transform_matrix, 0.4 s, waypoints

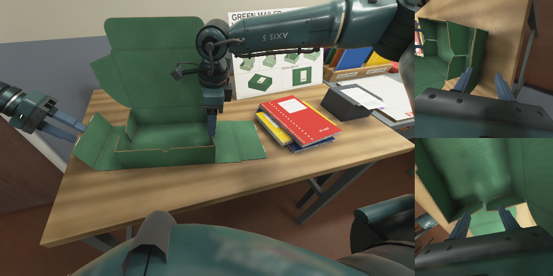R 461 -120 78, 0 1 -100, 97 -25 0, 62. L 526 250 61, -11 -62 -78, 14 77 -63, 50. Base. Head -14 46. Camera 106 -19 397, 67 -17 -72, -24 -97 0
right matrix: 0.249 0.969 0.001 0.461 0.969 -0.249 0.009 -0.120 0.009 -0.001 -1.000 0.078; gripper: 0.062
left matrix: -0.984 0.144 -0.105 0.526 0.178 0.766 -0.618 0.250 -0.008 -0.627 -0.779 0.061; gripper: 0.050
base: 0.000 0.000 0.000
head: -0.245 0.806

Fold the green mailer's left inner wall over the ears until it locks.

right matrix: 0.249 0.969 -0.001 0.461 0.969 -0.249 0.007 -0.121 0.006 -0.003 -1.000 0.070; gripper: 0.063
left matrix: -0.985 0.134 -0.113 0.511 0.175 0.741 -0.648 0.166 -0.003 -0.658 -0.753 0.081; gripper: 0.055
head: -0.243 0.803
